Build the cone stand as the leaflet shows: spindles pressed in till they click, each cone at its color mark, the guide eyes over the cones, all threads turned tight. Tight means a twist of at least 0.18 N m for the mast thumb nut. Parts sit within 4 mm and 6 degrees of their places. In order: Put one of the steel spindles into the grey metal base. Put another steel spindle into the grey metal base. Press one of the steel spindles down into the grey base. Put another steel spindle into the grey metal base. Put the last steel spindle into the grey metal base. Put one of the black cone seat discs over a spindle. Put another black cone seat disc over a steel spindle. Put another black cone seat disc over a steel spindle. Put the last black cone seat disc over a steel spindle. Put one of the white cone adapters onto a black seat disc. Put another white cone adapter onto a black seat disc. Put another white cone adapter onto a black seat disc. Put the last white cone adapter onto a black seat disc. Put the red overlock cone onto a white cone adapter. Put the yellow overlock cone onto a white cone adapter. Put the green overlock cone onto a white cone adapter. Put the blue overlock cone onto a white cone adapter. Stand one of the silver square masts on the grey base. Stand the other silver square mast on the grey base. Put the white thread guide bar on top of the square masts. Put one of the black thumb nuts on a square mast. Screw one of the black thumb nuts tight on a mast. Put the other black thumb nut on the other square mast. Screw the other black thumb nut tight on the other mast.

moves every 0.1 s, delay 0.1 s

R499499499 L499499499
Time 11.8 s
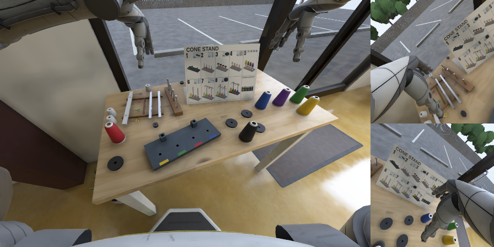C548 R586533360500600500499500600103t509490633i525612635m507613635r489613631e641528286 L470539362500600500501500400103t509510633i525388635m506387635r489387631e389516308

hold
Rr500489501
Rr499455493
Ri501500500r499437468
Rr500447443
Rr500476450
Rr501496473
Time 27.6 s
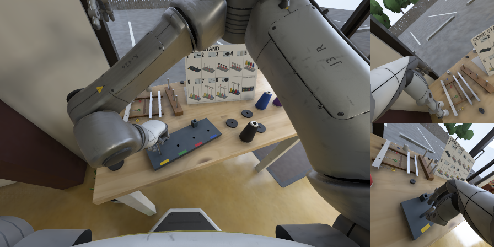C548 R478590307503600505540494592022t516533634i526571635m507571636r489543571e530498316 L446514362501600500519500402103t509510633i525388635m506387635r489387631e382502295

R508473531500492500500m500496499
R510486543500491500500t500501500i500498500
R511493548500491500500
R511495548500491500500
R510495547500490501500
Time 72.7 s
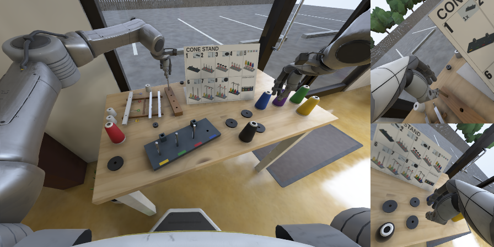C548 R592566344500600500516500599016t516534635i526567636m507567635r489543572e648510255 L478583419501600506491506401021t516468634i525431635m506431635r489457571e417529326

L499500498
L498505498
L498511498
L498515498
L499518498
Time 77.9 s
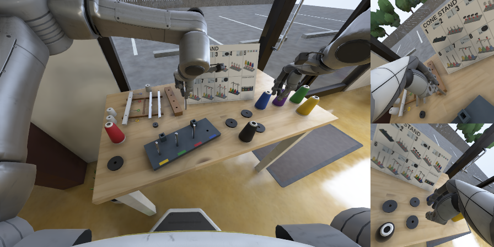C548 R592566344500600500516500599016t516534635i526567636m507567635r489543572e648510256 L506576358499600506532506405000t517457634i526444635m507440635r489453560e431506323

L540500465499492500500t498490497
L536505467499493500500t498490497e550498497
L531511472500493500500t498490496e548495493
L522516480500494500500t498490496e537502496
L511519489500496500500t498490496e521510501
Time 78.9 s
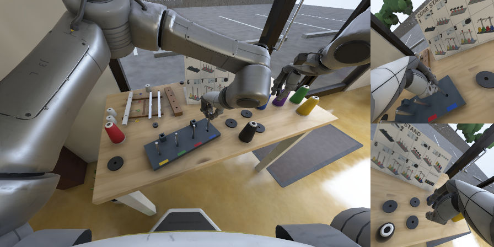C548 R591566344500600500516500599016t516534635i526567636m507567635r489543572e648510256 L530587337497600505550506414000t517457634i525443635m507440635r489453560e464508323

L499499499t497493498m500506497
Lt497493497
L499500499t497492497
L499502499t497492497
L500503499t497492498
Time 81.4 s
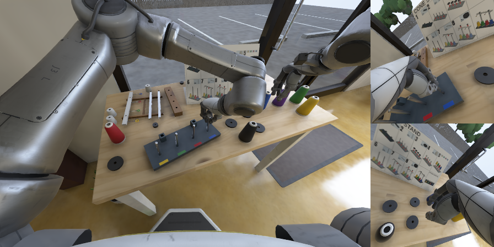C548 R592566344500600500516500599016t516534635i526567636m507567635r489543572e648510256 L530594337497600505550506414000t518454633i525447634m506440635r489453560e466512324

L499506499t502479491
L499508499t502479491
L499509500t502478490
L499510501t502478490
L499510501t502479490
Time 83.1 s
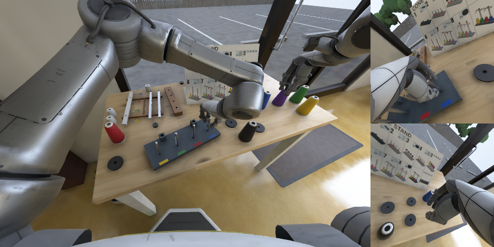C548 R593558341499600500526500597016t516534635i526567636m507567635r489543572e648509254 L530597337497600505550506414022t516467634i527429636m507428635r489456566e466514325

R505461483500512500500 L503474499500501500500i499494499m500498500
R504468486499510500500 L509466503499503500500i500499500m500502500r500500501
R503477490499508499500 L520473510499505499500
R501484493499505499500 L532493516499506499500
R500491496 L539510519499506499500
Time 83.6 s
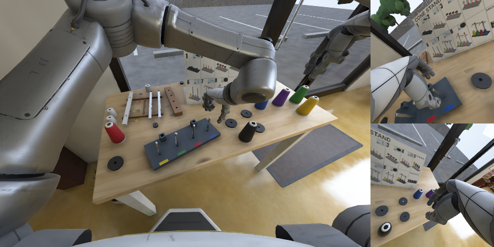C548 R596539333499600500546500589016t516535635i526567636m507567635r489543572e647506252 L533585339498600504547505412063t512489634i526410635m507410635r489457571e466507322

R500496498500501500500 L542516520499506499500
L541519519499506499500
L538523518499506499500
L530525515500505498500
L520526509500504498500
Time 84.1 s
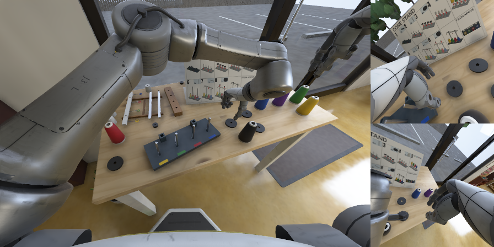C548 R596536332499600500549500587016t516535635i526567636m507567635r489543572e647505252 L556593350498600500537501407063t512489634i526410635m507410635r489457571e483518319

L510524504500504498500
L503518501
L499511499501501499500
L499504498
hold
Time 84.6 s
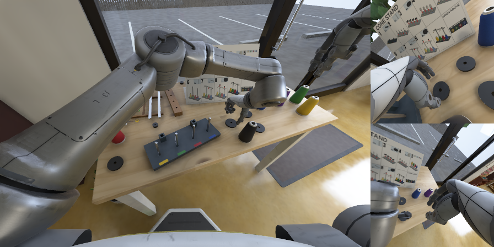C548 R596536332500600500549500587016t516535635i526567636m507567635r489543572e647505252 L562603353499600500532500405063t512489634i526410635m507410635r489457571e488526319

hold
hold
L499505499
L498511500501500500500
L499515500
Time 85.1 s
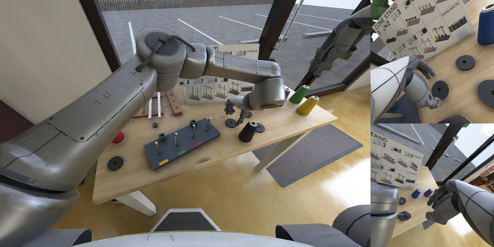C548 R596536332500600500549500587016t516535635i526567636m507567635r489543572e647505252 L562605353500600500532500405063t512489634i526410635m507410635r489457571e488527319

L499516499
L499514499
L499510499
L499506499
L499503499
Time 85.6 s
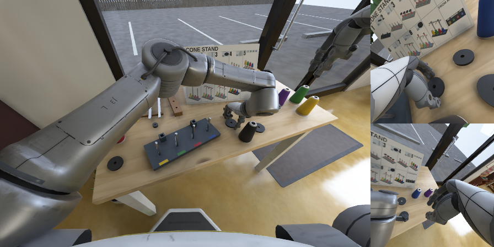C548 R596536332500600500549500587016t516535635i526567636m507567635r489543572e647505252 L562613353499600501532501405063t512489634i526410635m507410635r489457571e489531319

L499503499t500499500
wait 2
Lt501496500i500503500m500503500
Lt501494500i500505500m500505500
hold
Li500505500m500505500
Li500505500m500505500
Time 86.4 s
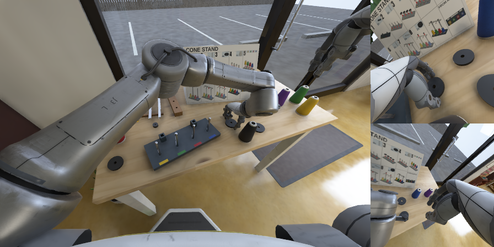C548 R596536332500600500549500587016t516535635i526567636m507567635r489543572e647505253 L562613353500600501532501405060t512489634i526411635m507413635r489457571e490532320

Li500505500
Lm500504501
Lt500499500i500505500m500500501
Li500505500m500499500
Li500505500m500499500
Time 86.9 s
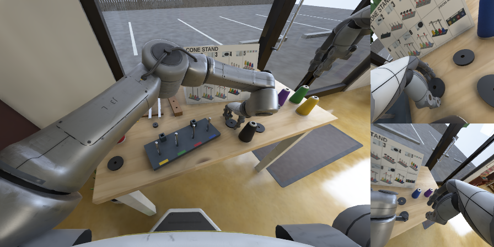C548 R596536332500600500549500587016t516535635i526567636m507567635r489543572e647505253 L562613353500600501532501405056t512488634i526415636m507418635r489457571e490532320

Li500506500
L499503498
hold
Li499507499
hold
Lt500498501i499502500
L499503498500500500500t500493500i500502499m500503499r500500499
Lt501492500r500500497
Lt500492500i500504500
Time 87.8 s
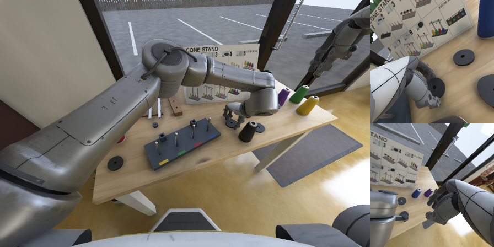C548 R596536332500600500549500587016t516535635i526567636m507567635r489543572e647505253 L562613353500600501532501405053t512488634i526419635m507418635r489457571e489532320

Lt500493500i499504500m500502500r500500497
Lt500493500r500500497
hold
Lt500493500r500499497
hold
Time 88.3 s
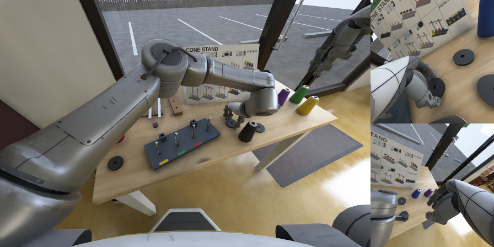C548 R596536332500600500549500587016t516535635i526567636m507567635r489543572e647505253 L562613353500600501532501405052t512487634i526419635m507418635r489457566e489532320

hold
L499494499501502500500
L499483499501504500500t500493500r500499499
L499469499500509500500t500493500
L497459497500514500500t500494499
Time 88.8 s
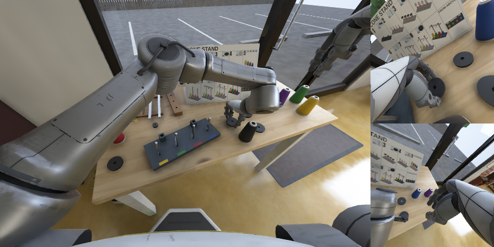C548 R596536332499600500549500587016t516535635i526567636m507567635r489543572e646505252 L562608353500600501527501404052t512487634i526419636m507418635r489455564e488529319

L490455494500517500500t500494499
L483455491500518500500t500494499
R499499499 L473461486500518500500t500493500e456474507
Re499498499 L466468482500519500500t499493500e449479507
L460475480499519501500t499494500
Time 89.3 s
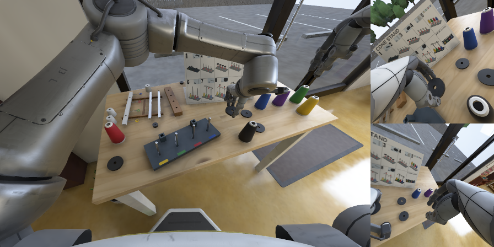C548 R596536332499600500549500587016t516535635i526567636m507567635r489543572e647505252 L554586348501600502495502400052t512487634i526419636m507418635r489455563e471512323

L457481478499519501500t499494500
L456486477499519500500t499494500
L455489476499518500500t499493500
L454491476499518501500t499493499
L455492477499519501500t499493499
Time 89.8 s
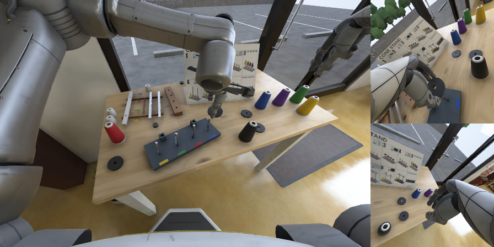C548 R597536332499600500549500587016t516535635i526567636m507567635r489543572e647504252 L531577337501600502460503408052t512487634i526419636m507418635r489455563e440504323

L458499478499518501500t499494499
L463507480499516501500t499494500
L476514487498513500500t499494500
L489518494498509500500t499493500
L496516498t499493499
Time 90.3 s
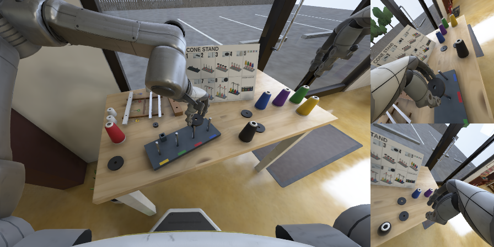C548 R597536332500600500549500587016t516535635i526567636m507567635r489543572e647505252 L514580328501600502435502424052t512487634i526419636m507418635r489455563e414507319

L499511499t499494499
L499505499500501500500t499494499
Lt498494500i500504500
Lt498493500
Lt498493500
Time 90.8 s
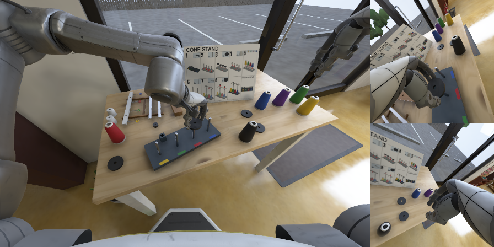C548 R597536332500600500549500587016t516535635i526567636m507567635r489543572e647505252 L513584328501600501433501426052t512487634i526419636m507418635r489455563e412511320

Lt499493499
L499500500t499494499
L498501500t499494499
L498501500t498494499
L499501500t498494500
L499502499t498494500
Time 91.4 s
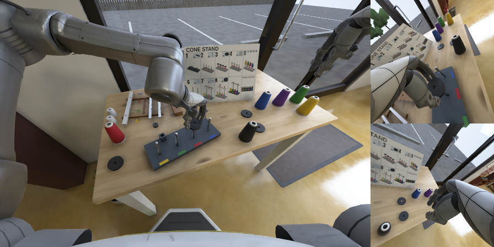C548 R597536332500600500549500587016t516535635i526567636m507567635r489543572e647505252 L513585328501600501433501426052t512487634i526419636m507418635r489455563e412512320

L499503499t498493500
L499504499t499493499
L499504499t499493499
L499503499t498494499
Lt498494500
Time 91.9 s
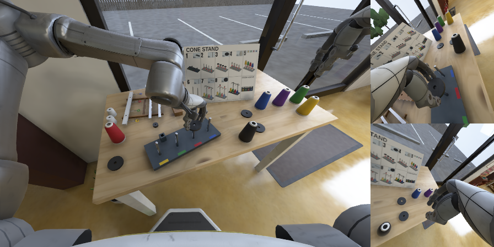C548 R597536332500600500549500587016t516535635i526567636m507567635r489543572e647504252 L513587328501600501433501426052t512487634i526419636m507418635r489455563e412513321

L499500499t498494500
Lt498493500
Lt498493499m500501500
Lt498493499
L500500499t498494499
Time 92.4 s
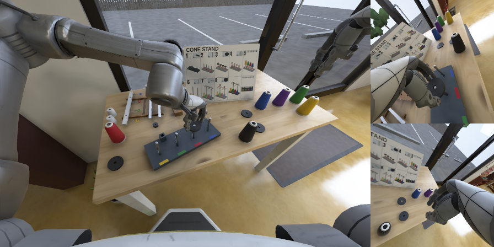C548 R597536332500600500549500587016t516535635i526567636m507567635r489543572e647505252 L513588328501600501433501426052t512487634i526419636m507418635r489455563e412513321

L500503499t498494500
L499507499t498494500
L499512499t498493500
L499516499t498493499
L499520499t498493499
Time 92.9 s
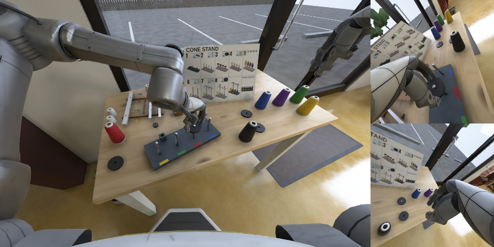C548 R597536332500600500549500587016t516535635i526567636m507567635r489543572e647505252 L513591328501600501433501426052t512487634i526419636m507418635r489455563e413516322

L499522499t498494499
L499522499t498494499e505513505
L499521499t498494500
L499518499t498493500
L499513499t498493500
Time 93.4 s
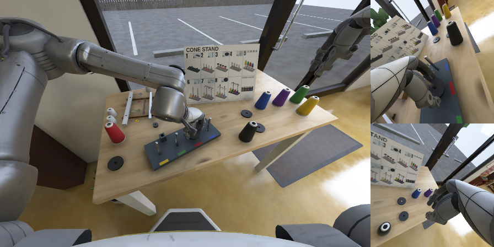C548 R597536332500600500549500587016t516535635i526567636m507567635r489543572e647505252 L513603328501600501433501426052t512487634i526419636m507418635r489455563e415523324

L499508499t498493499
L499505499t498493499
L499502499t498494499
L499501499t498494500
Lt498494500
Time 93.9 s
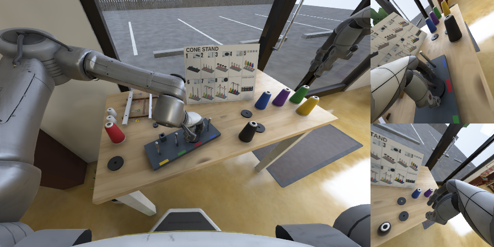C548 R597536332500600500549500587016t516535635i526567636m507567635r489543572e647505252 L513608328501600501433501426052t512487634i526419636m507418635r489455563e415526325

Lt498493500i500503499
Lt498494499
Lt498494499
R499501500t500499500i500501500m500501500 Lt499495500
R499511502500502499500t499495500i500504500m500505500 Lt500498500i500501500m500501500
R498523504500505499500t499492500i500508500m500508500 Lt500500501i500499500m500499500
R497535506500507500500t498490500i500510500m500510500 Lt500501500
R497543508500508500500t498490500i500511500m500511500 L499498499t500501500i500499500m500499500
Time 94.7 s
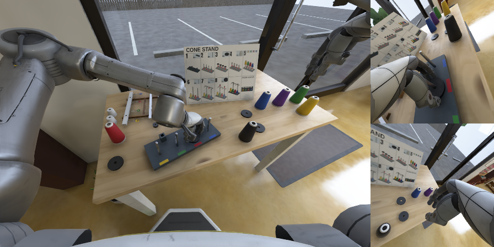C548 R597541333500600500552500585024t515530635i526571636m507571635r489543572e647505253 L513608328501600501433501426053t512488634i527418636m507418635r489455563e415526326

R497546509501508500500t498489499i500511500m500511500 L499487499t500502500i500499500m500499500
R497546509501509500500t498489499i500511500m500511500 L499473499t499503500i500497500m500497500
R497545507500509500500t499491500i500509500m500509500e494501523 L499460499t500502500i499494500m500494500r500501503
R497545507500508500500m500505500e492502525 L499451499500499500500t500500499i499494500r500501505
R498545508501508499500e492505528 L496449500500495500500t500498500r500501506
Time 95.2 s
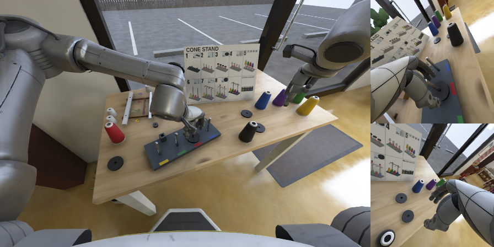C548 R596567338500600500565500576058t513514634i526588636m507588635r489543572e645507262 L513597328501600501433501426060t512490634i527414636m507414635r489455564e413519323

R498546509501509500500t500499500e491508531 L490452504499492500500t500497500r500501505
R497546509501509500500 L476465511499490500500
R497545509501508499500 L462480517500490500500
R497538506500507499500 L454489521500490500500
R498529503500506500500 L452492521499489501500
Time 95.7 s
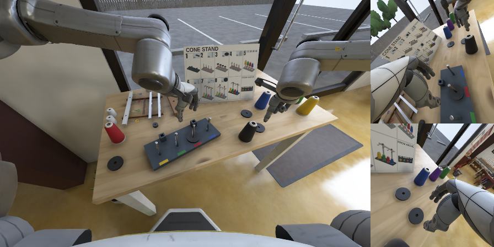C548 R595593344501600500577500564062t512512634i526590636m507590635r489543572e640511279 L503577333501600501444501417060t512488634i526411636m507411635r489457571e403507314

R499520500 L453492521499489501500
R500513499501501500500 L454492520500490501500e468501476
R499506498 L453492520500490500500e471501475
L455493520500490500500e474503477
L461494518500491501500e481503482
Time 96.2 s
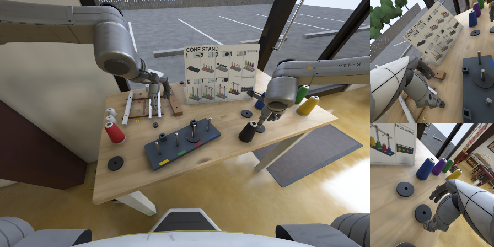C548 R595603344500600500580500560062t512512634i526590636m507590635r489543572e639515285 L480573343500600500460500408060t512488634i526411636m507411635r489457571e384507300

L469495514500493501500
L479496509500495500500
L487497505500497500500
L493498502
hold
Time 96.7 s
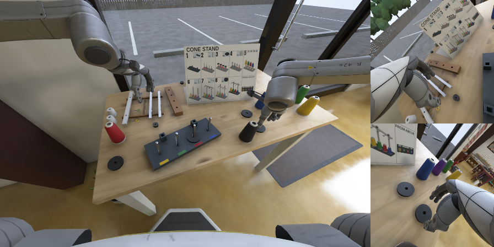C548 R595603344501600500580499560062t512512634i526590636m507590635r489543572e639515285 L463570352501600499473500404060t512488634i526411636m507411635r489457571e376508293

hold
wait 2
R500499499
R501499500 L501499499
hold
hold
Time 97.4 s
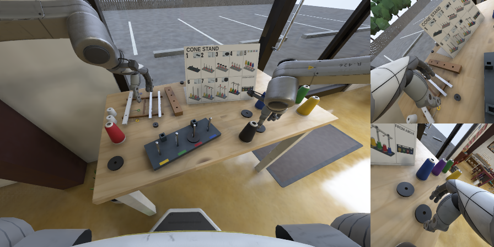C548 R595603345501600500580499560062t512512634i526590636m507590635r489543572e639515285 L463570352500600500473500404060t512488634i526411636m507411635r489457571e376508293

hold
R499505499
R499511499e496502508
R500515499
R500516499
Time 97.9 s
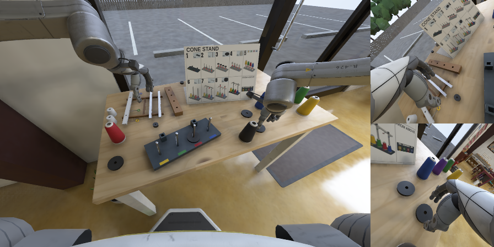C548 R595605345501600500580499560062t512512634i526590636m507590635r489543572e638516286 L463570352500600500473500404060t512488634i526411636m507411635r489457571e376508293

R500514499
R499510499
R499506499
R500503499
R500502499
